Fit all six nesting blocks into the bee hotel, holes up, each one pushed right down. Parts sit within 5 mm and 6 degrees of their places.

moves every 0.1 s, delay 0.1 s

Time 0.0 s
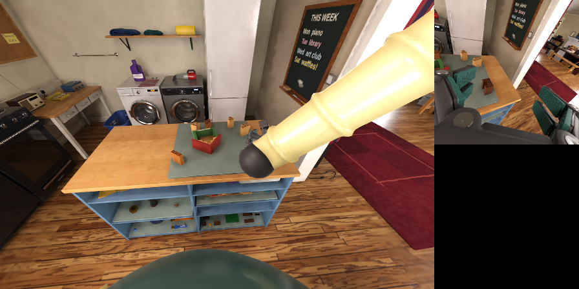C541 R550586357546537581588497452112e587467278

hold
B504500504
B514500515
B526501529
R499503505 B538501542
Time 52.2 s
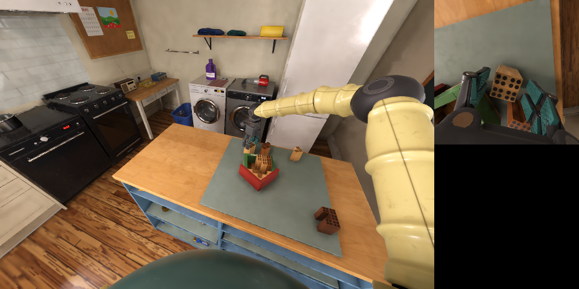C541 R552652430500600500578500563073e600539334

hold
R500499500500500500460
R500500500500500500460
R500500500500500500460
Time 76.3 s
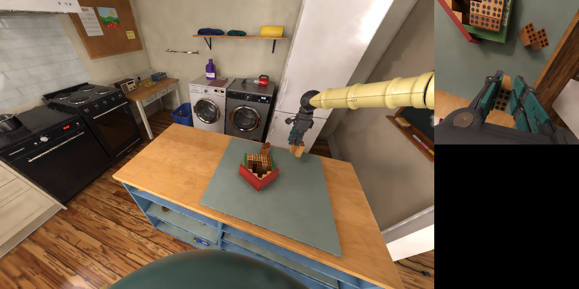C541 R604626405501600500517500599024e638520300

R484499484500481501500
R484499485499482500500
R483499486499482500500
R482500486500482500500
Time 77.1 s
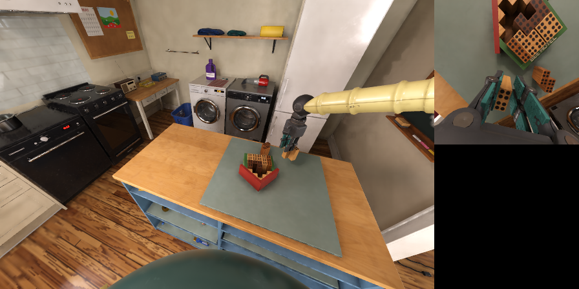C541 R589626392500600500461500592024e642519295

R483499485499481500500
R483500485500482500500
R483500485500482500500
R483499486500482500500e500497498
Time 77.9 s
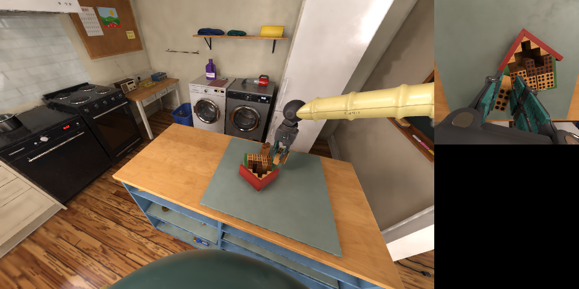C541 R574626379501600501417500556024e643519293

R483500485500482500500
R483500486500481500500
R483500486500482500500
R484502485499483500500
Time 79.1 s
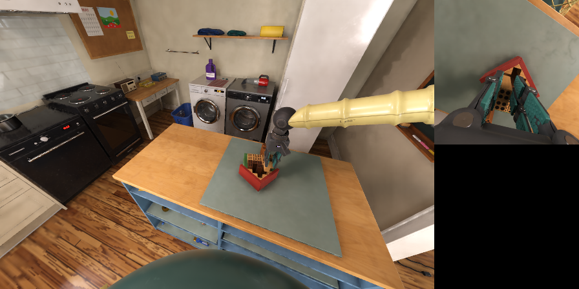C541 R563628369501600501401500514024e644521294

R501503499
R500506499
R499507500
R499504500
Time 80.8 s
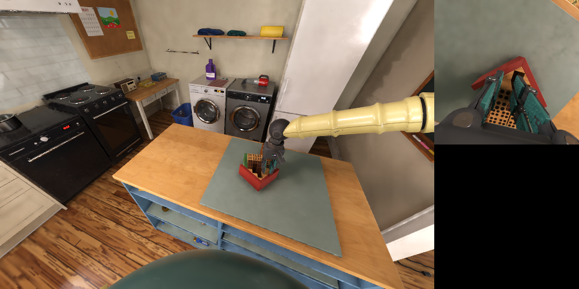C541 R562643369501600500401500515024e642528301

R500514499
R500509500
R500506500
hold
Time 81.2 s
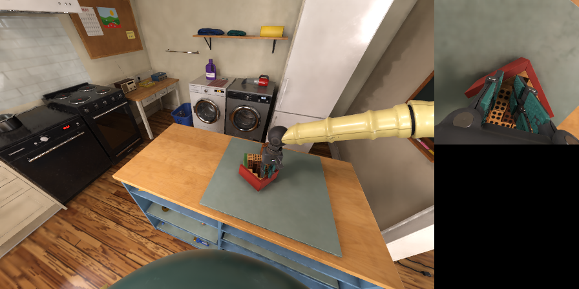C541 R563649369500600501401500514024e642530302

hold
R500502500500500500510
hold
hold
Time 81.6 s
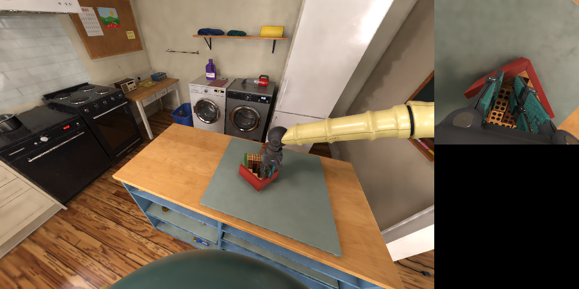C541 R563650369500600501401500514033e642531302

hold
hold
hold
hold
R499484500
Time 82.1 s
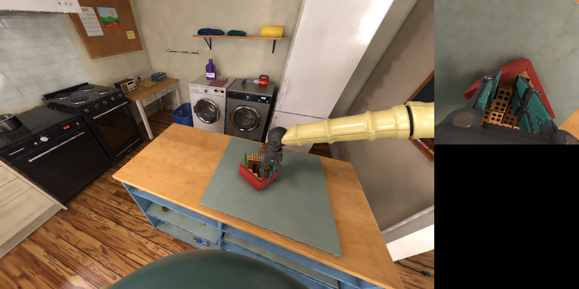C541 R563650369500600501401500514034e642530302

R500469502500502500503
R502471513500509500500
R504482526499515500506e490491505
R505493534499517500500
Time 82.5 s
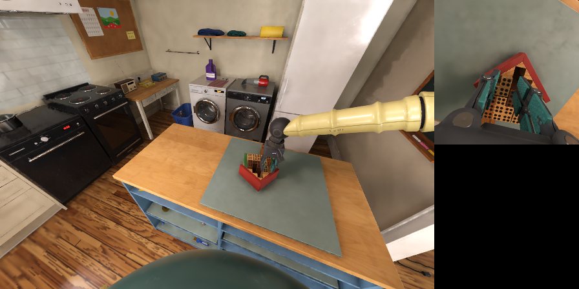C541 R564639375500600501404500527042e641525301

R505497536500518500506
R505498535500519500500
R506499535500519500503
R505500536501518500500
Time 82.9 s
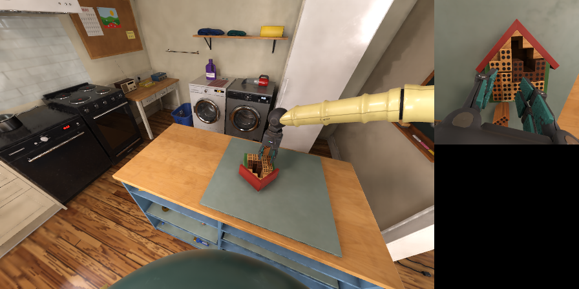C541 R566638391500600500415500553050e635527308

R506501537501518500500
R506501536501518500500
R506501534501518499500
R505504535500519499500
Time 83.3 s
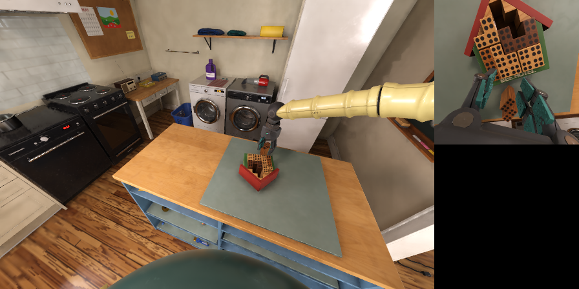C541 R569638407500600500433500574050e628530315

R505507533500518500500e482509517
R504512525501515500500
R502514516501512500500
R501509507
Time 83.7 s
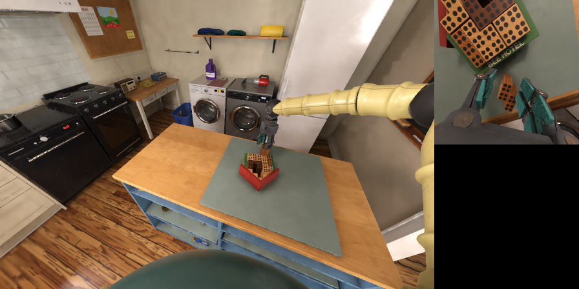C541 R570643418500600499453500588050e622535321

R500503502501502500500
R500500500
hold
R500502500500500500496
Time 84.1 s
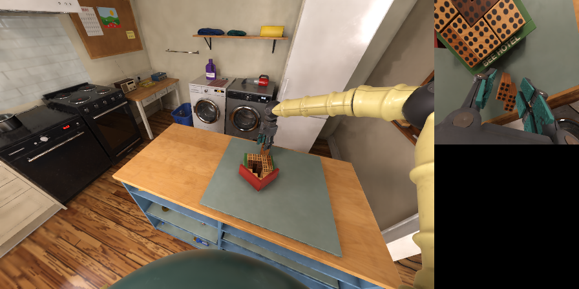C541 R570643419500600500454500589050e621535322

R500510500
R500519501
R500519501
R499514501
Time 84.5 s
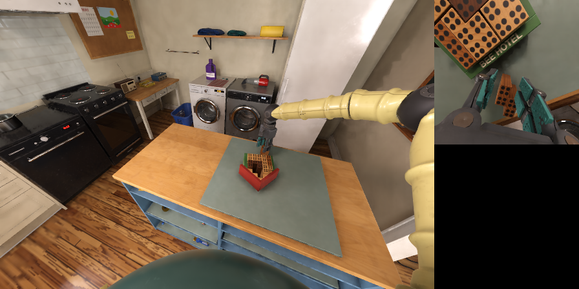C541 R571650419500600500454500589046e621539323

R499507500
R499502499
hold
R500499500500500500460
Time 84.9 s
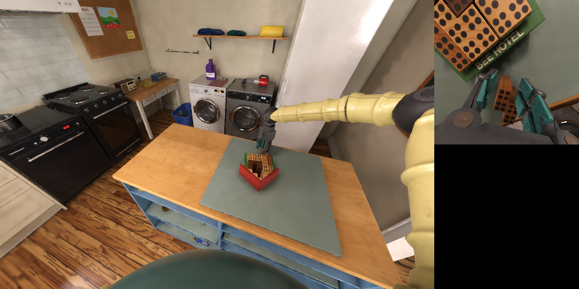C541 R570652419500600500454500589046e621540324

R500499500500500500460
R500500500500500500460
R499500500500500500467
hold
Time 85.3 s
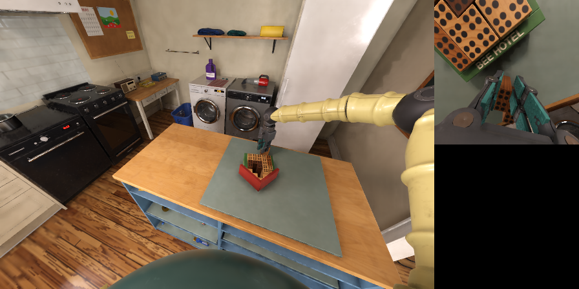C541 R570652419500600500454500589024e621540324

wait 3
R500485500
R500469499500498500500
R499458497500492500500e503478489
R497455492500485500500
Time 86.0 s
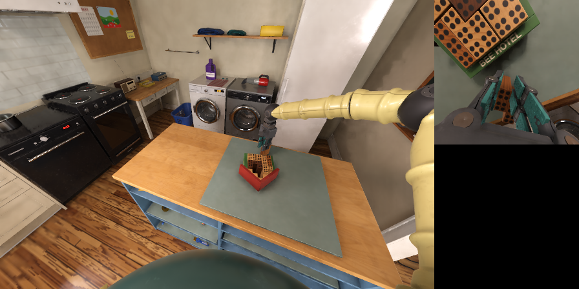C541 R570641418500600500450500586024e622534321

R494459481500482499500
R491468469500481499500
R489480460500481500500
R487489455499481500500
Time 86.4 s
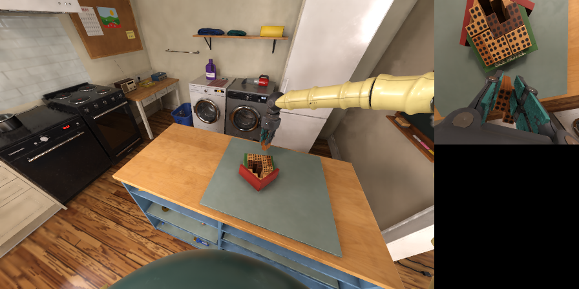C541 R567627406500600501427499569024e628525312

R486497453499482500500e515488480
R486500453499482500500e514490481
R486500453499481500500e515493482
R486500453499481500500e514494483
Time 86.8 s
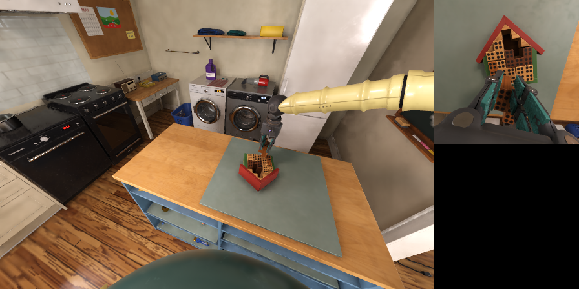C541 R562626388501600501413500549024e635520303

R487501452499482500500e513495483
R487501454499482500500e512497485
R489503463499485500500e509499489
R491506473499489501500e506500494
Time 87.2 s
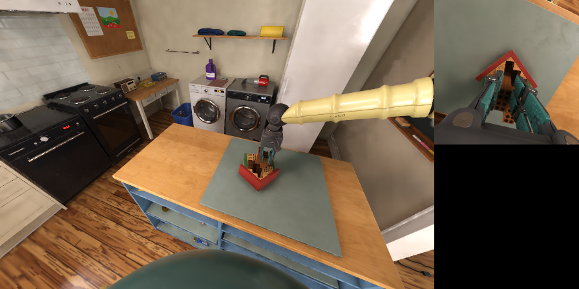C541 R556626367501600501402501521024e640519297

R495505485499494501500e503501497
Re501501499
hold
hold
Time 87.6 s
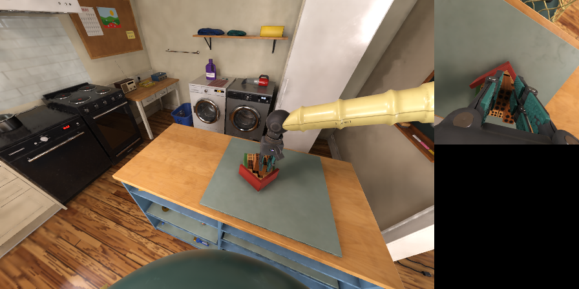C541 R555628363500600500401500516024e641519296

R499501500
R499503500
R499505500500500499500
R499506500
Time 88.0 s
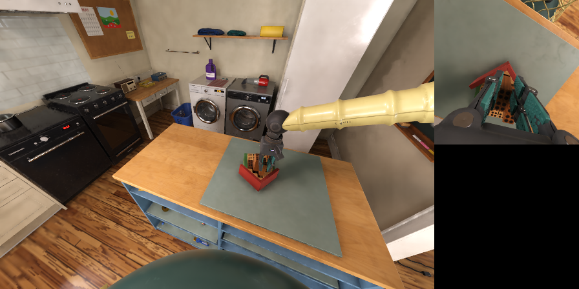C541 R555629363500600500401500516024e640519297

R499504500
hold
hold
R501503502
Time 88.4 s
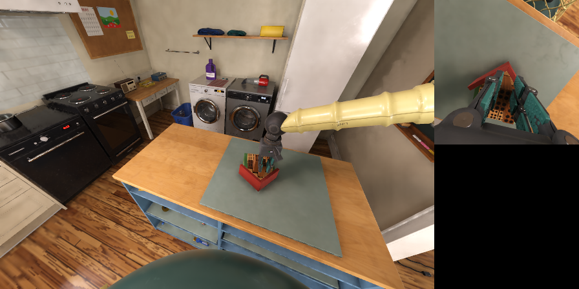C541 R555630363501600500401501516024e640520297

R501507504500499500500
R501509504
R500509502
hold
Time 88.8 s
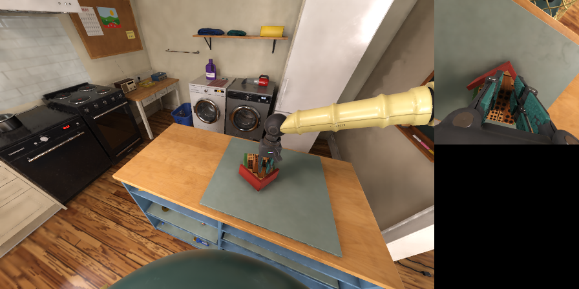C541 R555633364501600499401501515024e640522299

R499501499
hold
hold
R500510499
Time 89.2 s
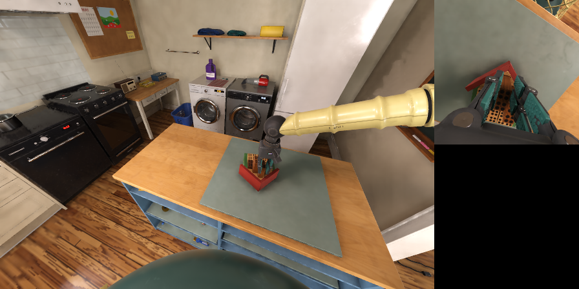C541 R555634364501600500401501515024e640522299

R500520499
R499524499
R499522500
R499519499
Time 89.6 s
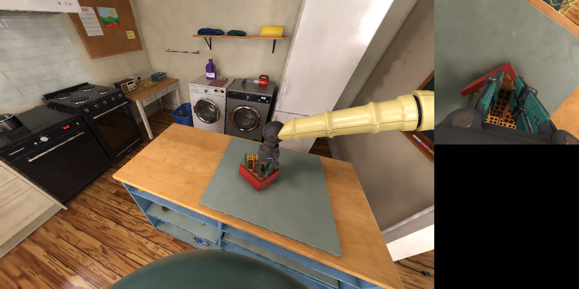C541 R555643364501600499401501515024e639526303

R500514499
R500509499
R500506500
R499503500
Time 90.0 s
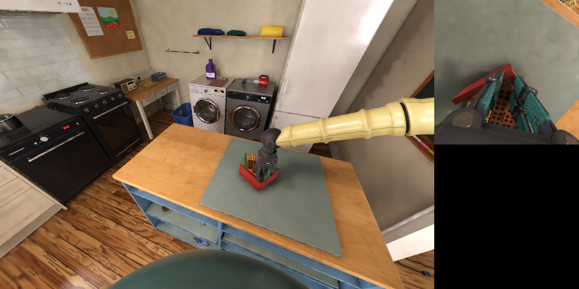C541 R555649364501600500401501515024e639528305

hold
hold
R500501500499500500510
hold
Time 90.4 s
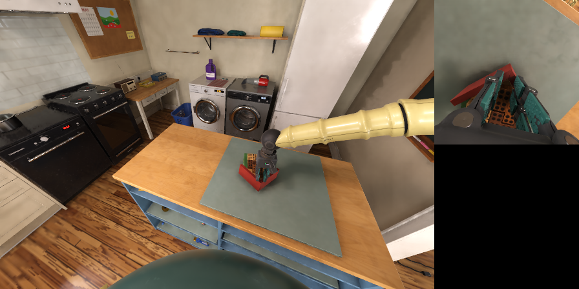C541 R555649364501600500401501515024e639529305

hold
hold
hold
hold
R499484500502500500500
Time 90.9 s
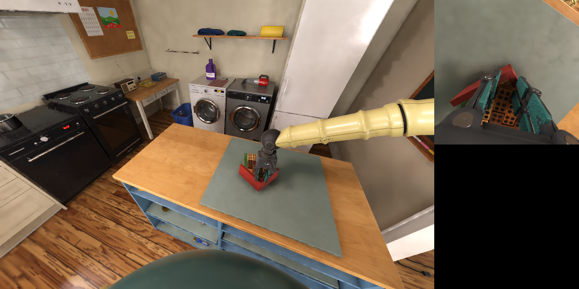C541 R555649364501600499401501515034e639529305

R499467499505500500540
R499456494510500500540
R499454487515500500540
R500457477517500500540
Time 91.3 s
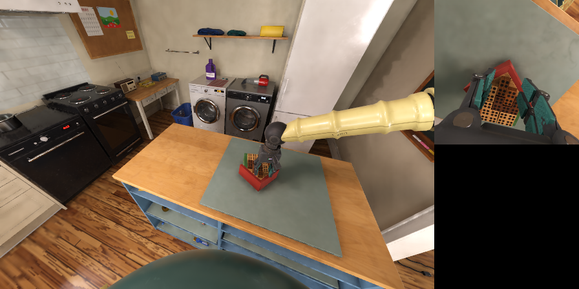C541 R555632361501599514401499515075e642518293

R500463469517500500537
R499471469515500500500
R499479473512500500500
R499489485506500500500
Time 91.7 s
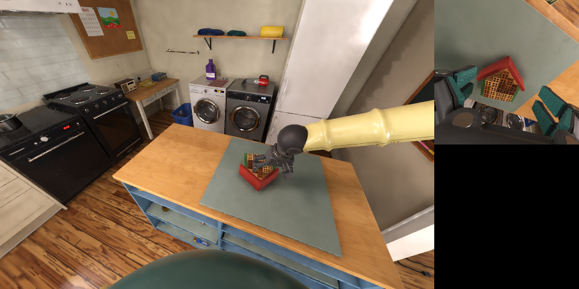C541 R555619349501593537401495514111e648509277

hold
hold
R500501501500500500500
hold
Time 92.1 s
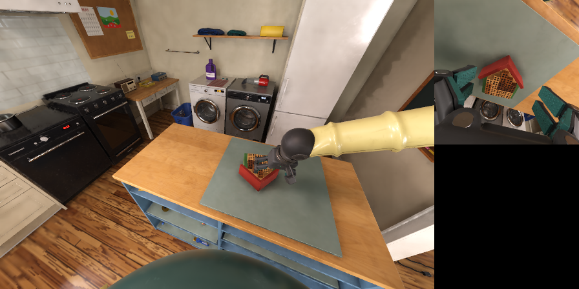C541 R555618347500592538401495514111e649509275

R500499499
hold
hold
R499500500
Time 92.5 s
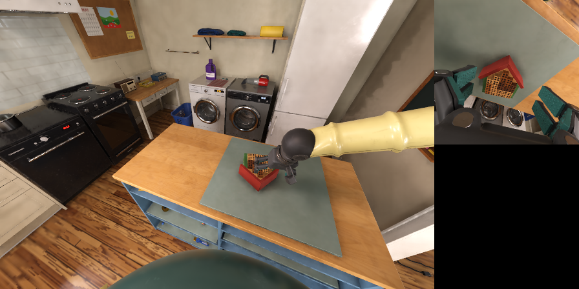C541 R555618347500592538401495514111e649509275

hold
hold
hold
hold
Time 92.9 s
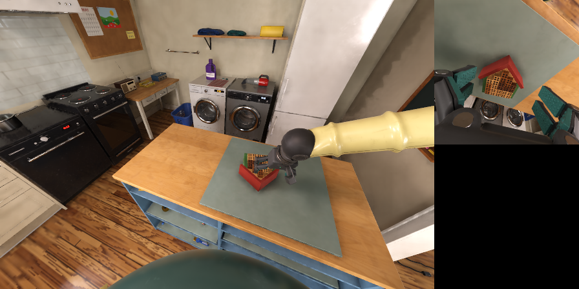C541 R555618347500592538401495514111e649509275

hold
hold
hold
hold
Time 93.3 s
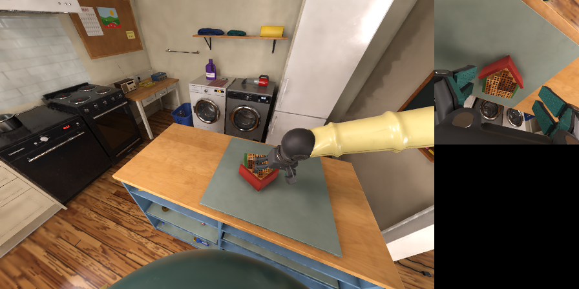C541 R555618347500592538401495514111e649509275

done
